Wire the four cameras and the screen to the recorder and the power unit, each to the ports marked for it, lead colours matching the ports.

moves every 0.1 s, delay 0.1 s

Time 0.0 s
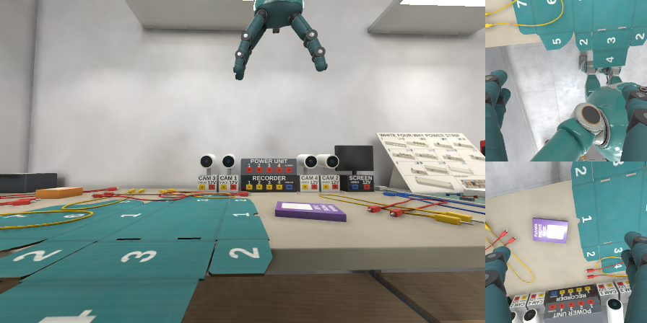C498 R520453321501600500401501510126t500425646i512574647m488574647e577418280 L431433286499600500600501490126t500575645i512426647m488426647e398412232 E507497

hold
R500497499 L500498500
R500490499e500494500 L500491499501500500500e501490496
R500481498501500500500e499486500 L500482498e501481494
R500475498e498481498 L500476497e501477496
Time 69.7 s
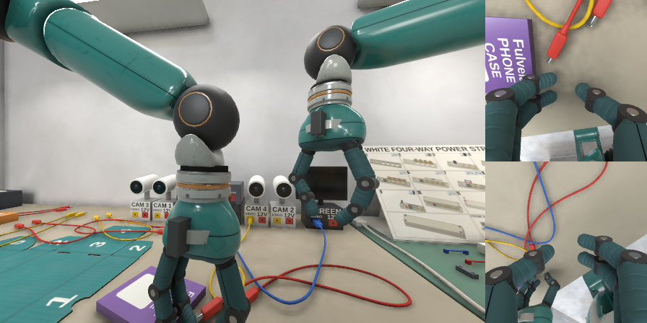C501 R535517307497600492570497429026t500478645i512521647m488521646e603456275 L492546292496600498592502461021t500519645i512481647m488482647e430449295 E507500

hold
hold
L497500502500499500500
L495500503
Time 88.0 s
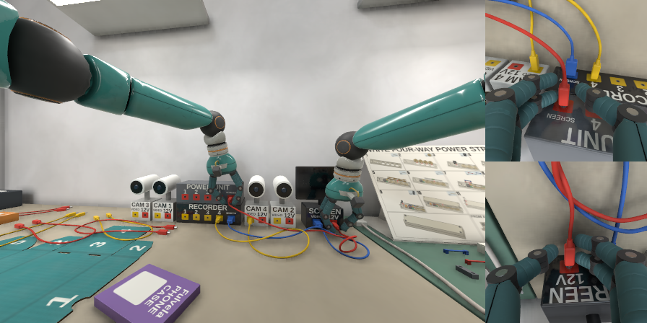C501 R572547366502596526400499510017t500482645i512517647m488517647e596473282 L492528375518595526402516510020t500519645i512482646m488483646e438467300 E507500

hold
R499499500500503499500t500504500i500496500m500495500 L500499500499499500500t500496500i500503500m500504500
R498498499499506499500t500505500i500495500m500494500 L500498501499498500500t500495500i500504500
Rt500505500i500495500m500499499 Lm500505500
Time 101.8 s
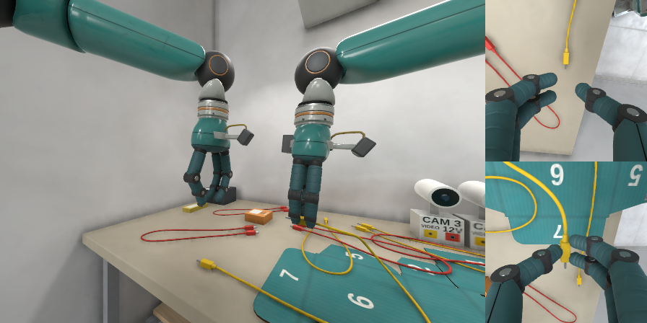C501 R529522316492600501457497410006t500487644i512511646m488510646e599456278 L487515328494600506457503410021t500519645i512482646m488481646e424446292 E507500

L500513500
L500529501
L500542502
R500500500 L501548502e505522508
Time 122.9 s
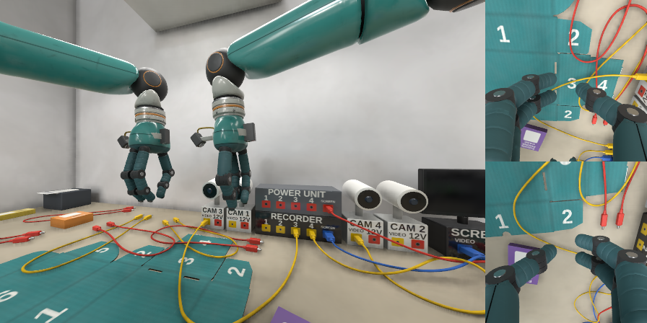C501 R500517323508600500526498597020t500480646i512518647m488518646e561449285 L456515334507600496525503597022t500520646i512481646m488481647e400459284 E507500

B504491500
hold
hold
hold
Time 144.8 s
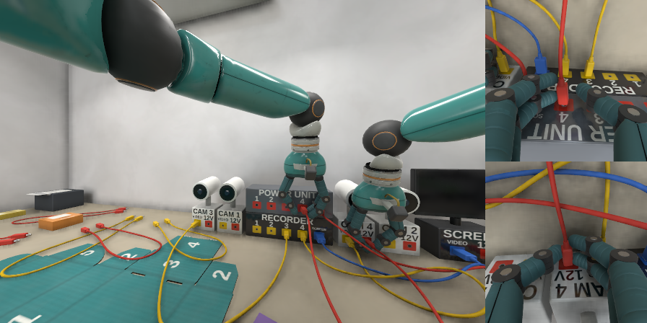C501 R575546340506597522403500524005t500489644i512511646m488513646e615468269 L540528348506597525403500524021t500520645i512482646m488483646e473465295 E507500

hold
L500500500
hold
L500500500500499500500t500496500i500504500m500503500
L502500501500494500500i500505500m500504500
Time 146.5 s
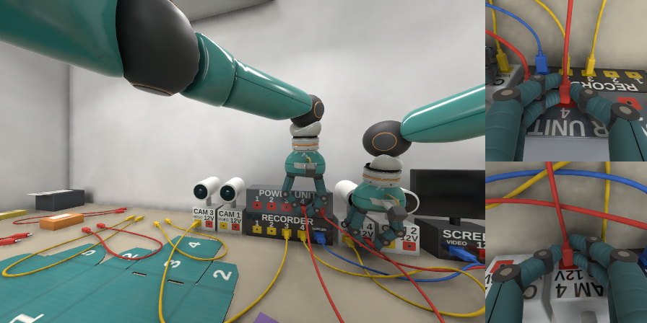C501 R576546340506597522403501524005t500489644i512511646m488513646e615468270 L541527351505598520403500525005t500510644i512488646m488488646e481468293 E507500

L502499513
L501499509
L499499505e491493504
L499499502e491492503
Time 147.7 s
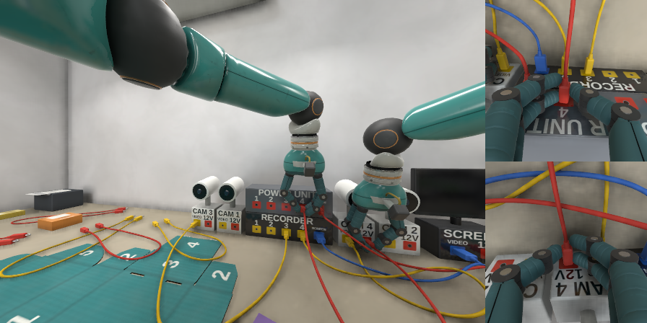C501 R574544338506597522403500523009t500487644i512511646m488514647e615466268 L539525349505597522403500523010t500511644i512486647m488483647e474464294 E507500

R472482485499493500500t500497500i500504500m500503500e496486501 L472482492499493500500t500504500i500497500m500499499
R463484485498491500500t500497500i500505500 L462486494499490500500t500504500i500496500
R456485485498489500500t500497501i500504500m500502500 L455489496499489500500t500504501e455483507
R453486484498488501500t500497501i500504500 L453491497498488500500t500504501m500499500e455485504
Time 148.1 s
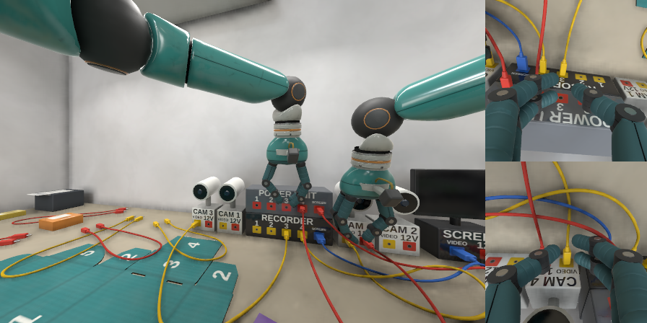C501 R559537331503598521401501510015t500484644i512516646m488517647e612462270 L524519346503598521400501510016t500516644i512483647m488483646e457457298 E507500

R452486484498488501500t500497501i500504500 L452492497498487500500m500499500e457487501
R450488484498487500500m500502500 L452494498498487500500t500502501
R450488486498487500500 L452494499498488500500t500502501
R446492484497486501500t500499500i500503501m500509502 L451496499498488500500
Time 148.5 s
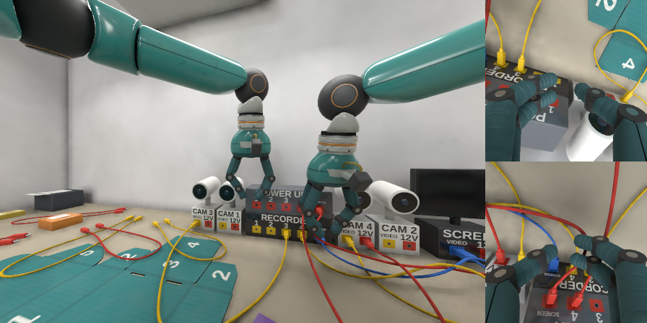C501 R538531324498598518400500491019t500481645i512519646m488516646e602459276 L502517344499598518400501490020t500519645i512482647m488482646e438452297 E507500

R450491487499487500500i500500501m500503501e470495515 L452496500498487500500
R451492487499488500500e467494514 L452497500498487500500
R451492488498487500500i500499500e466496513 L452498500498487500500
R451492488498487500500e464498512 L452499501498487500500
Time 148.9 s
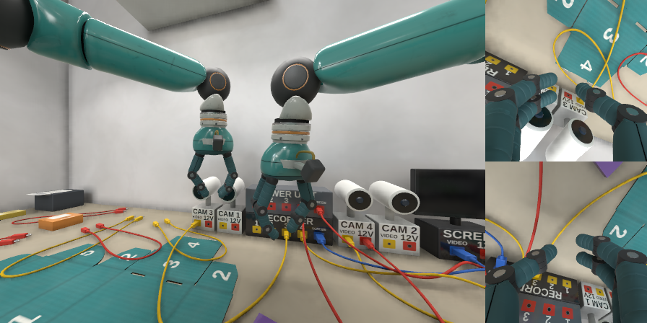C501 R518528319496599516403500474021t500481645i512519647m488519647e591458281 L483515344497599516404502473021t500520646i512482647m488482646e425451294 E507500

R451493488498487500500e462499511 L451500501498487500500
R451492488498487500500e460499509 L452498501499488499500
R450493488499487500500e458500507 L452499501499488499500
R450493488499487500500e458499504 L452499501499487500500
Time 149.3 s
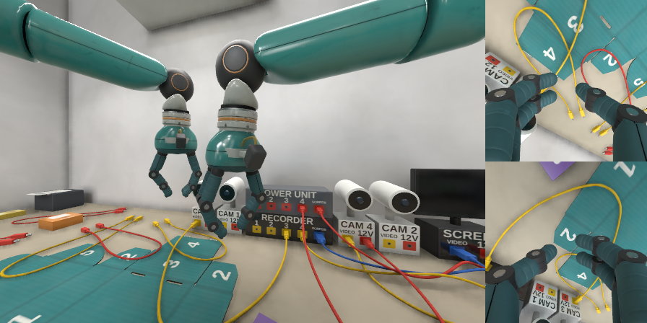C501 R494524312493599512412499453021t500481645i512518647m488519647e569457286 L459515344496599513412502453021t500520646i512482647m488482646e406451286 E507500

R449494488498487500500 L451500501499487500500
R450494488498487500500 L452501501499487499500e477498484
R450494489499487499500 L452501502498487499500
R450494489499487499500 L452500502499487499500
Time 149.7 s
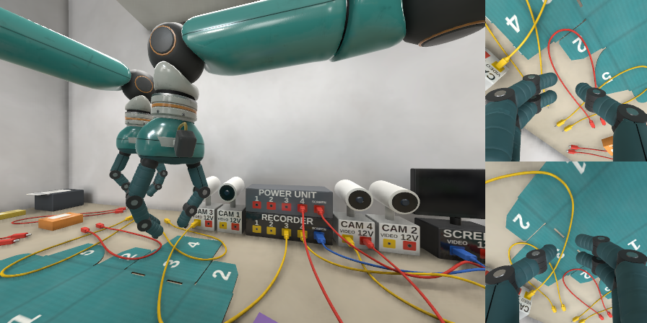C501 R471521307492599507423499436021t500481645i512518647m488519647e548458286 L437515344495599509423502436021t500520646i512482647m488482646e396450279 E507500

R450494488499487500500 L452500502499488499500
R450495488499487500500e448502484 L452500501499488499500
R451495490499488499500e447502478 L454501501499487499500
R460496491499490499500e454503478 L461501501499489499500
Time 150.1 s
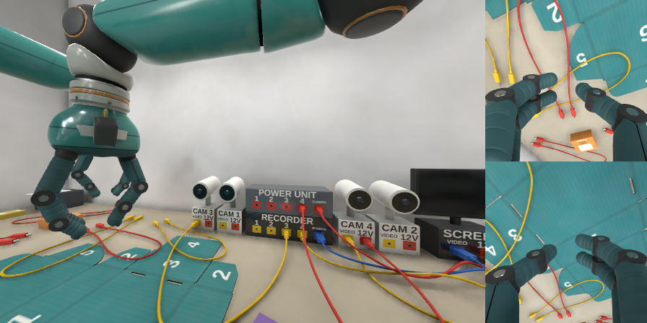C501 R449519301493600503437498422021t500481645i512518647m488519647e525459278 L416515344495600507437503422021t500520646i512482647m488482646e388452272 E507500

R470498493500492500500e465504481 L471502501499493500500
R484498498 L485499501500496500500
R496500500500499501500
hold
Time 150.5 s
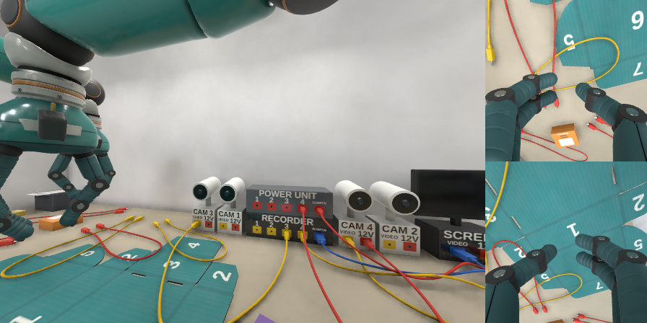C501 R441519299493600502443498418021t500481645i512518647m488519647e515461273 L408516344496600506443503418021t500520646i512482647m488482646e386453270 E507500

R500499501500500500500
R500499500
B500500499
B501501489
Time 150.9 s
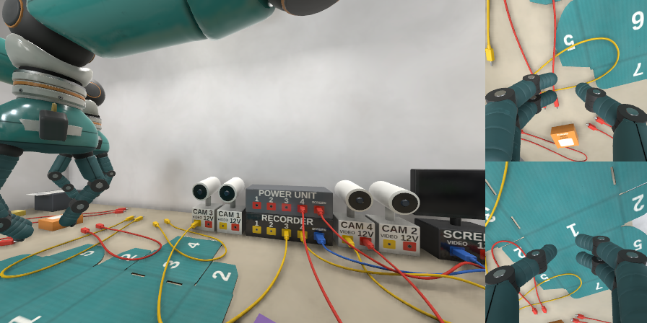C501 R441519299493600502443498418021t500481645i512518647m488519647e516461273 L408516344496600506443503418021t500520646i512482647m488482646e386453270 E507500

B503502472
B505503458
B506504456
B505503465
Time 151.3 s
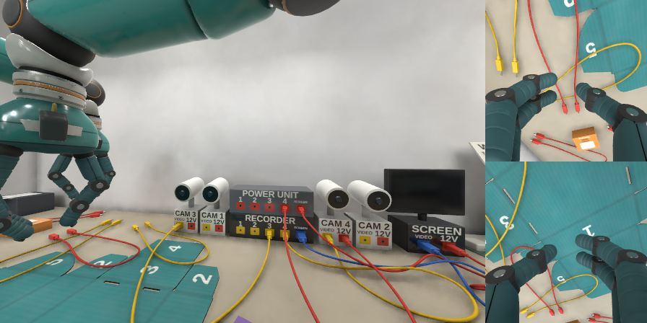C501 R441519299493600502443498418021t500481645i512518647m488519647e515461273 L408516344495600506443502418021t500520646i512482647m488482646e386453270 E507500

B502501483
hold
hold
hold
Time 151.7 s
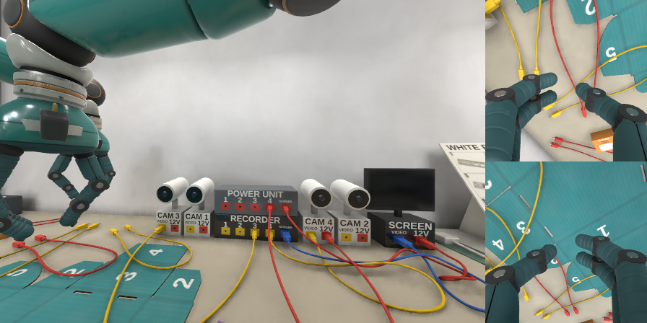C501 R441519299493600502443498418021t500481645i512518647m488519647e515461273 L408516344495600506443503418021t500520646i512482647m488482646e386453271 E507500

hold
hold
R500500500
hold
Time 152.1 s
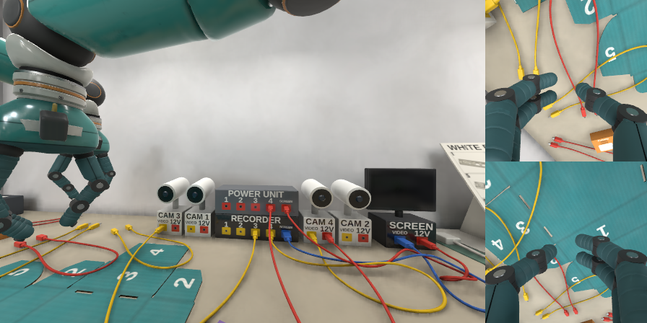C501 R441519299493600502443498418021t500481645i512518647m488519647e516461273 L408516344495600506443502418021t500520646i512482647m488482646e386453270 E507500

hold
hold
L501500512
L503500525
L505501536
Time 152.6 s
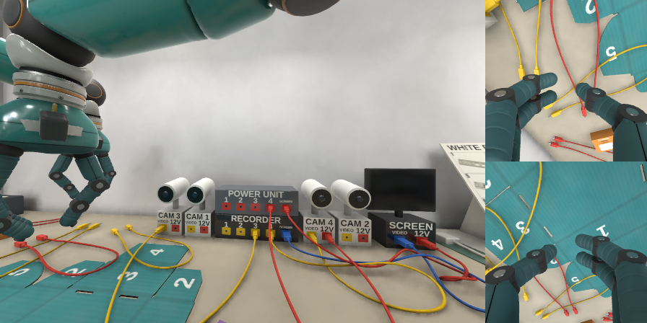C501 R441519299493600502443498418021t500481645i512518647m488519647e515461273 L408516348496600506443503418021t500520646i512482647m488482646e390454275 E507500

L505501541
L504501536
L503500527
L502499515
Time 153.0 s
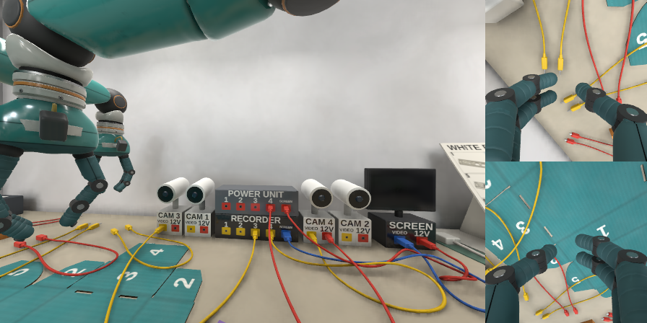C501 R441519299493600502443498418021t500481645i512518647m488519647e515461272 L410516364496600506443502418021t500520646i512482647m488482646e404459287 E507500

hold
L499500500
hold
hold
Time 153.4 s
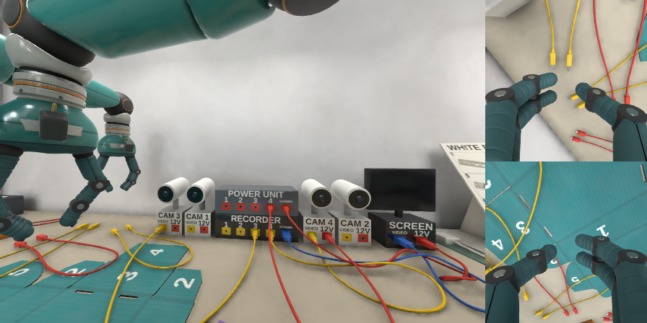C501 R441519299493600502443498418021t500481645i512518647m488519647e515461273 L410516366495600506443502418021t500520646i512482647m488482646e406459288 E507500

hold
L499514500
L498529500
L497542500500501500500e496515500
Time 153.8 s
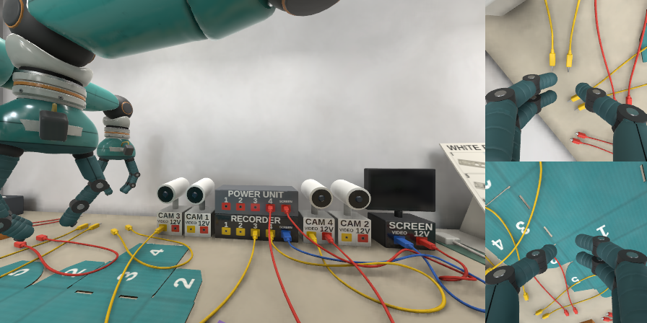C501 R441519299493600502443498418021t500481645i512518647m488519647e515461273 L410522366495600506443502418021t500520646i512482647m488482646e405462288 E507500

L498547500501501500500e497517501
L499546500e499520502
L499538500e501518502
L499529499
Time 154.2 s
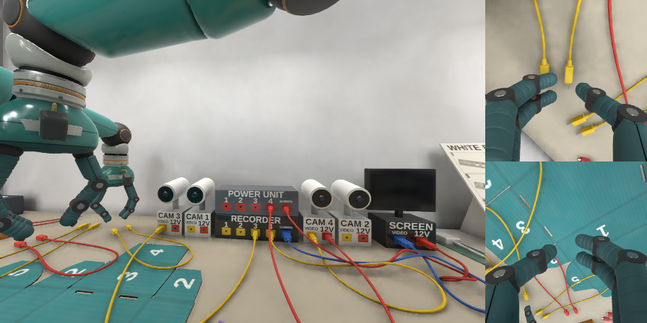C501 R441519299493600502443498418021t500481645i512518647m488519647e515461273 L409542366495600507442503418021t500520646i512482647m488482646e405470289 E507500

L499517500
L500512500
L500507500
Li500499500
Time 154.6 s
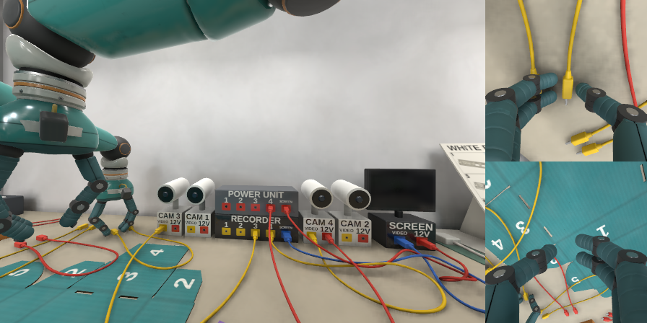C501 R441519299493600502443498418021t500481645i512518647m488519647e515461273 L409547366495600507442503418021t500520646i512482646m488482646e405473290 E507500

L500503500
hold
hold
R509500502 L501502499t500495500i500504500m500505500
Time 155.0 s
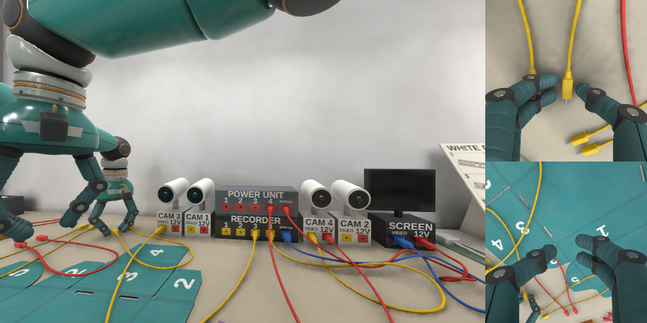C501 R441519299493600502443498418021t500481645i512518647m488519647e515461273 L409547366495600507442503418021t500519645i512482646m488482646e405473290 E507500

R519500504500501500500 L501501499
R527499507 L501500499
R531499507500501500500 Lt500495500i500504500m500505500
R534499507 L500496500t500495500i500504500m500505500
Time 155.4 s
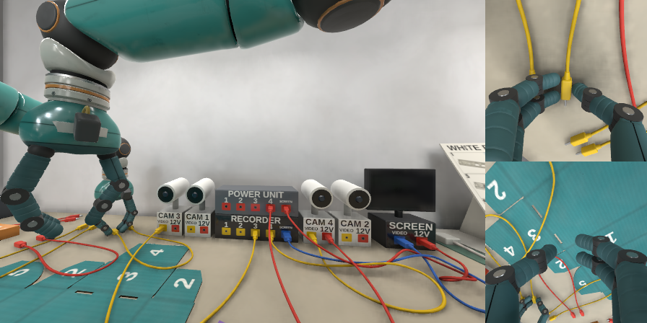C501 R451519301492600503442498419021t500481645i512518647m488519647e528460280 L409547366495600507442503418011t500514645i512486646m488487647e404473289 E507500

R535499507500501500500e536495513 L500490500t500498500i500504500m500505500
R534500507e534495510 L500480499t500496498i500502499m500503498
R534500507499501500500e533497508 L499472496t500488495i500508497m500509496
R534500507499502500500 L498463487500501500500t500480490i500513494m500514493
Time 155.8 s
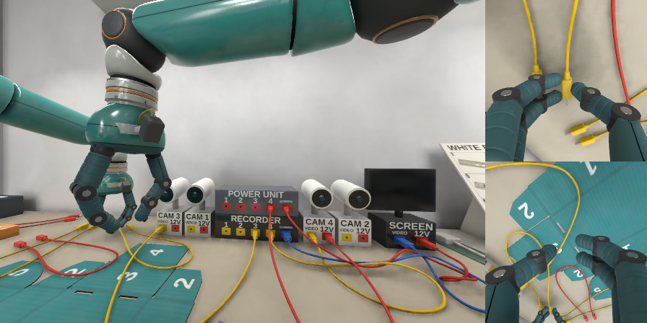C501 R467519305492600503441497420021t500481645i512518647m488519647e544458285 L409539365495600507442503418008t500513645i512487646m488489646e402468288 E507500

R534500507 L497459476500502500500t500479489i500515493m500515493
R534499507500501499500 L496465464500502500500i500516493m500516493
R533499507500501499500 L497476457500502500500m500517493e467476466
R533500507500501500500 L512485458499503500500
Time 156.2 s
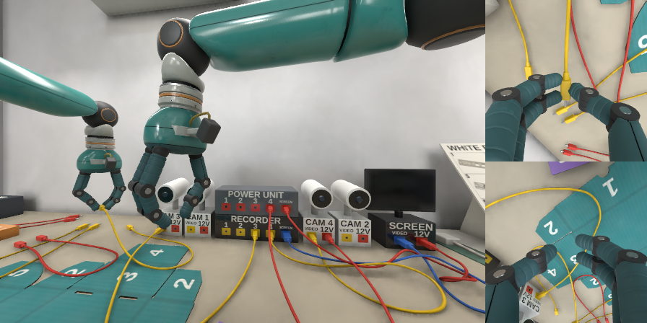C501 R482518308493600503439498421021t500481645i512518647m488519647e558458287 L408524350495600508440504420006t500511645i512488646m488489646e389457275 E507500

R534500507500501500500 L529492464499503500500
R535500508500502500500e531497497 L542495473499502500500
R534500508e529496496 L549498481499502500500
R534500507 L552499487
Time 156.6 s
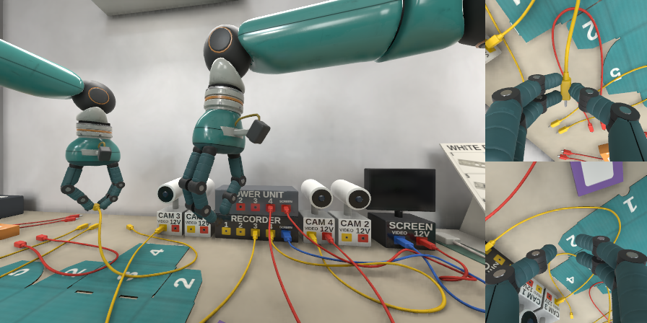C501 R497518312492600503437498422021t500481645i512518647m488519647e572458286 L425522338495600508437503422006t500511645i512488646m488489646e387453272 E507500

R534500507500501500500 L553499490499501500500
R534499507500502500500 L553498492500502500500
R534500507 L553499493e526495520
R533500507500501499500 L553499494500501499500e529495520
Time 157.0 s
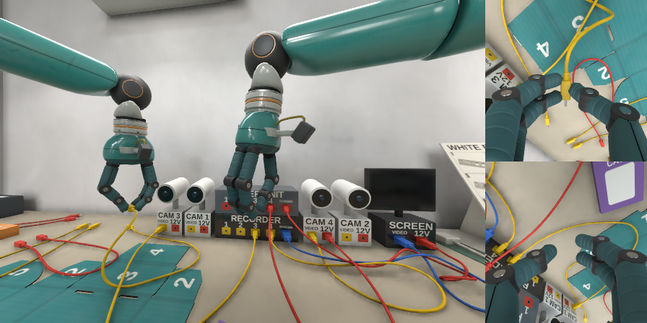C501 R512518315492600503436497423021t500481645i512518647m488519647e585458284 L448521334495600508435503424006t500511645i512488646m488489646e397452280 E507500

R534499507 L553500494e531497520
R534499507500501500500 L552500495500501499500
R534501507 L553501495
R533499508500502500500e522498488 L553499497500501500500
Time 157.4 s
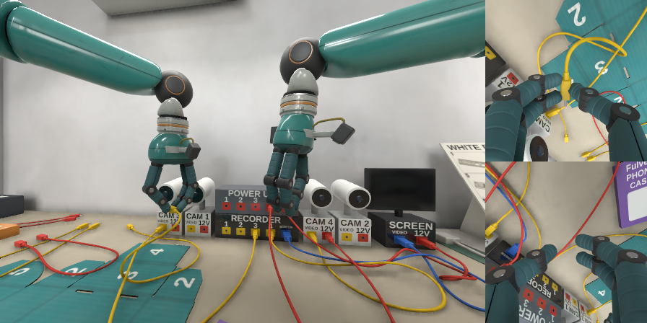C501 R527518319492600503435497424021t500481645i512518647m488519647e597459279 L472521332496600508434503425006t500511645i512488646m488489646e412451289 E507500

R534500507e521498488 L553499497
R534500507500501500500e520500488 L553500497500501499500
R534501507500501500500e519501488 L553501497500501499500
R534498508 L554499498500501500500
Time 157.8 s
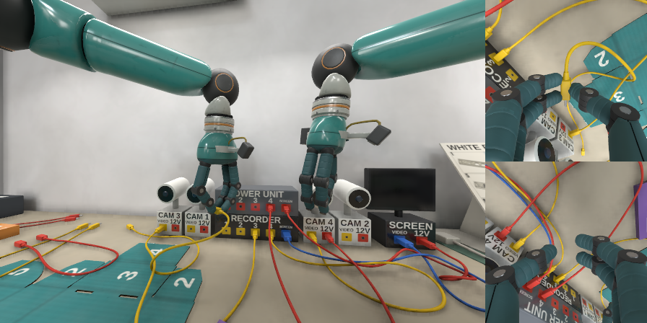C501 R542518322492600503433497426021t500481645i512518647m488519647e606459274 L496521331496600508433503426006t500511645i512488646m488489646e431452296 E507500

R534500507500502500500 L553500497500501500500
R534500507 L553500497e550504502
R533500507 L551500498500501499500e550503498
R527500505500501500500 L543500499
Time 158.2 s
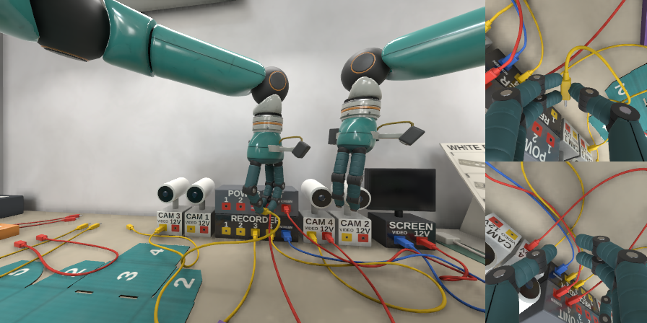C501 R557518325492600503432497427021t500481645i512518647m488519647e613460269 L519521331496600507432502427006t500511645i512488646m488489646e454454297 E507500

R519500504 L531500499501501500500
R510500502 L516501500
L505500500
L500500500500500499500
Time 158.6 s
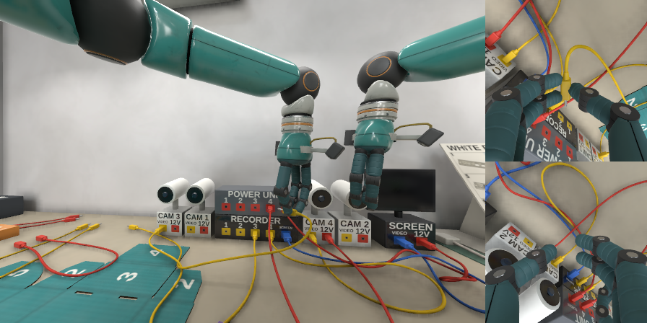C501 R563518326492600503431497427021t500481645i512518647m488519647e615460267 L528521331496600508432503427006t500511645i512488646m488489646e463456296 E507500

hold
hold
hold
B496503501
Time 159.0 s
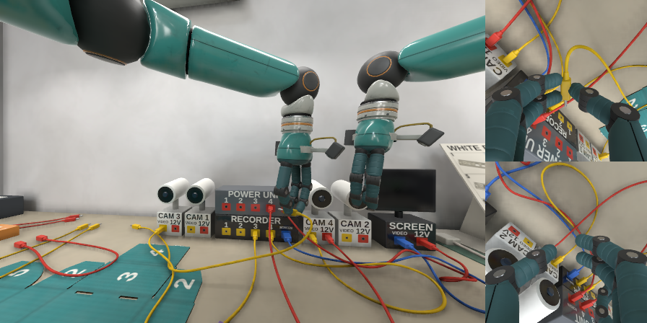C501 R563518326492600503431497427021t500481645i512518647m488519647e615460267 L528521331496600508432503427006t500511645i512488646m488489646e462456296 E507500

B487510502
B476518503
B468523503
B467524503
